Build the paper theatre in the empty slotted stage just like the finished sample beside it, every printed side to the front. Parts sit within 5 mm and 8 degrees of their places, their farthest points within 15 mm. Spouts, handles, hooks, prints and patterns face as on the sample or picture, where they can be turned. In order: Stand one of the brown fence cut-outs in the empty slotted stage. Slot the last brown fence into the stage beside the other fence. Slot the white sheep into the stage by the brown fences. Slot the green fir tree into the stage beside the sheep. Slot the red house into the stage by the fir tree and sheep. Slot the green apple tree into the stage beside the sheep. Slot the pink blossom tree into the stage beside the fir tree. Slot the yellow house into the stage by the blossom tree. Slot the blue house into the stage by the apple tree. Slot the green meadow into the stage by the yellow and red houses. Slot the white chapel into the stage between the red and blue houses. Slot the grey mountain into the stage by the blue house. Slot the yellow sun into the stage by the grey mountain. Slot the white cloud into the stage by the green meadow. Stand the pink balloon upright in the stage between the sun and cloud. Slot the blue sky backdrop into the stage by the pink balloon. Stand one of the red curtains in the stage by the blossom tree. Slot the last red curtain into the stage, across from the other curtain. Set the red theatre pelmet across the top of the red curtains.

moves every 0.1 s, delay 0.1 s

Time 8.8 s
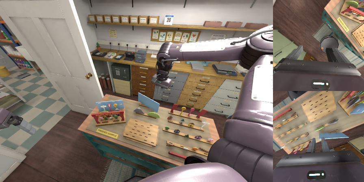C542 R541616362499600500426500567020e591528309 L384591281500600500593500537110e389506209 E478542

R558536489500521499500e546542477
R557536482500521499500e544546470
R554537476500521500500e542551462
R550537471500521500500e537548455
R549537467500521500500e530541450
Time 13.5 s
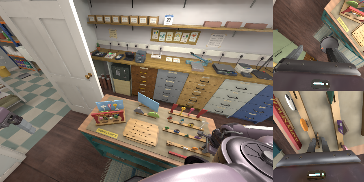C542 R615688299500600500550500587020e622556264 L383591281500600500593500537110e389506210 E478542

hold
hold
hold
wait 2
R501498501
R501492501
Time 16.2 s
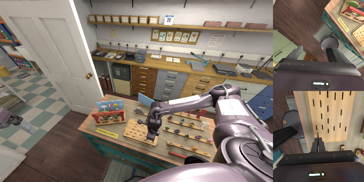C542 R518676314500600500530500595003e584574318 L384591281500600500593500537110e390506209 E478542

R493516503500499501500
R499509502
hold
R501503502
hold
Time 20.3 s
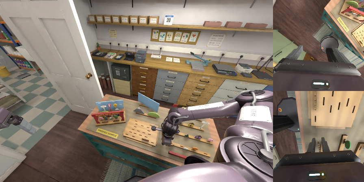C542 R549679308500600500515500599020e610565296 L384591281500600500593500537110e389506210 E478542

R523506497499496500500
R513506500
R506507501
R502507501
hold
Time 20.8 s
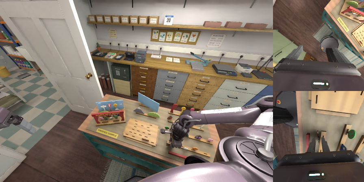C542 R558681307500600499510501600020e613564292 L384591281500600500593500537110e389506210 E478542

hold
hold
R501505501
R500508501
R500511501
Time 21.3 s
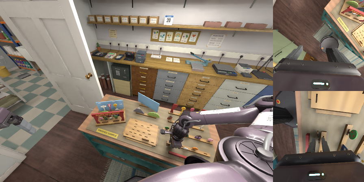C542 R558683306500600499510501600020e612564293 L384591281500600500593500537110e389506210 E478542

R501513501
R501513501
R500511501
R500507502
hold
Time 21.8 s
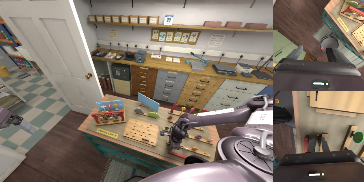C542 R558688306500600499510501600020e610567295 L384591281500600500593500537110e389506210 E478542

hold
R501502501500500500480
hold
hold
hold
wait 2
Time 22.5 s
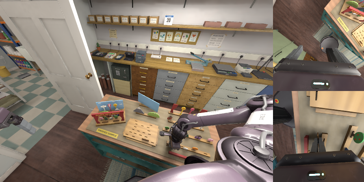C542 R558688306500600500510500600003e611567295 L384591281500600500593500537110e389506210 E478542

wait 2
R500498501
R500492501
R500481502
R497474503500501500500
R490479504
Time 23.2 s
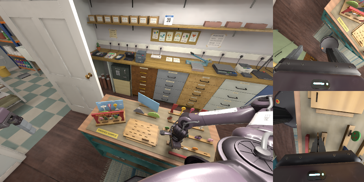C542 R558681306500600500510500599003e613563291 L384591281500600500593500537110e389506210 E478542

R480488506500502500500
R466496510499503500500
R455501513499504500500e467513541
R448502515500505500500e458513545
R444502515500505500500e452514543
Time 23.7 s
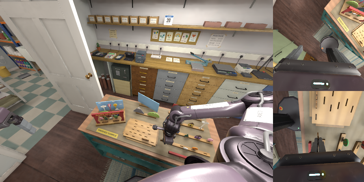C542 R540676311500600499516501599003e600568307 L384591281500600500593500537110e389506210 E478542

R443502514500504500500e447514539
R443501514500504500500e444511534
R443501514500505500500
R445502514500505500500
R452503512500504500500
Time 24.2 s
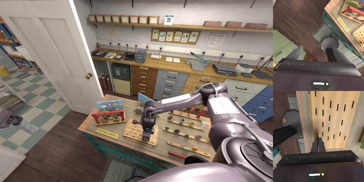C542 R508676318500600499525500597003e572575323 L384591281500600500593500537110e390506210 E478542

R460503510500503501500
R473507508500502501500
R485511505500502500500
R494511503
R499508502
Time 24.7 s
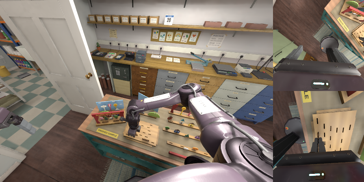C542 R491679322501600499530500595003e559578325 L384591281500600500593500537110e390506209 E478542

R501505502
R501503502
hold
hold
R500505501
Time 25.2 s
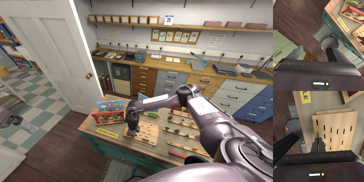C542 R491680322500600500530500595003e559579325 L384591281500600500593500537110e390506209 E478542

R499508502500499501500
R500509502
R501508502
R501507501
R500507501
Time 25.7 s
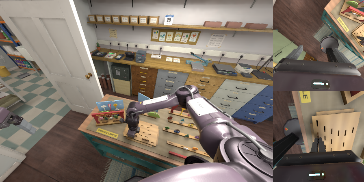C542 R491683322500600500529500596003e558580325 L384591281500600500593500537110e390506209 E478542

R500508501
R501508502
R501510502
R501511501
R501508501
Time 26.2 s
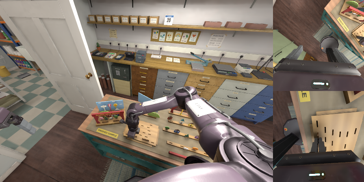C542 R491687322500600500529500596003e557582325 L384591281500600500593500537110e390506210 E478542

hold
hold
R501506501500500500510
hold
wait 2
R500504502
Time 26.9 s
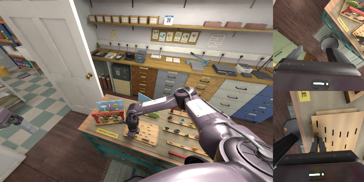C542 R491688322500600500529500596013e557583324 L384591281500600500593500537110e390506210 E478542

hold
R500500501
R500495501
R501490501
R504483501
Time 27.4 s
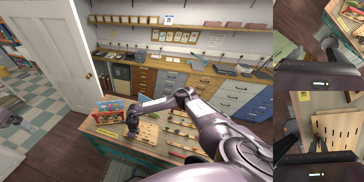C542 R491686322500600500529500596013e558581325 L384591281500600500593500537110e390506210 E478542

R509480500500500500507
R520487497500501500500
R532496494
R546501491
R556502489499501500500
